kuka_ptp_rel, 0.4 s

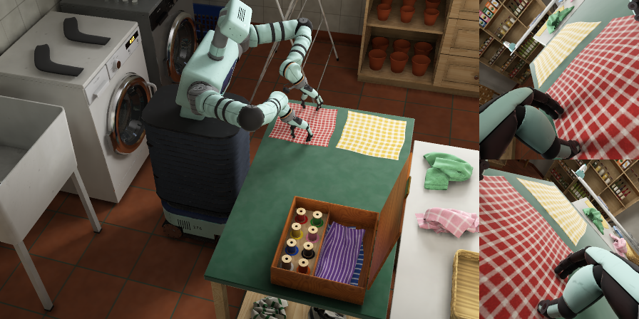R joints 118 62 -103 131 -153 83 -97, 503 -113 12, 1 1 -100, 100 0 1, 46, tips 13 10 104, 17 68 105, 4 68 105. L joints 97 57 -78 130 81 -105 131, 501 91 12, 2 0 -100, -100 -1 -2, 46, tips 13 -10 104, 17 -68 105, 3 -69 105. Torso joints 113. Base. Camera 848 -1801 1550, -25 68 -69, 95 30 -5

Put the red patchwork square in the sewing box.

R: PTP_REL {A1 -0.09, A2 -0.18, A3 -0.01, A4 -0.17, A5 -0.04, A6 -0.03, A7 0.04}
R: GRIP(26.3)
R: SET_thumb({thumb_x 0.1, thumb_y 5.6, thumb_z 0.3})
R: SET_index({index_x 0.0, index_y -5.2, index_z 0.0})
R: SET_middle({middle_x -0.5, middle_y -5.1, middle_z -0.4})
L: PTP_REL {A1 -0.18, A2 -0.08, A3 -0.02, A4 -0.21, A5 -0.25, A6 0.17, A7 -0.20}
L: GRIP(26.2)
L: SET_thumb({thumb_x 0.0, thumb_y -6.1, thumb_z 1.1})
L: SET_index({index_x 0.0, index_y 5.2, index_z 0.0})
L: SET_middle({middle_x -0.1, middle_y 4.9, middle_z -0.2})
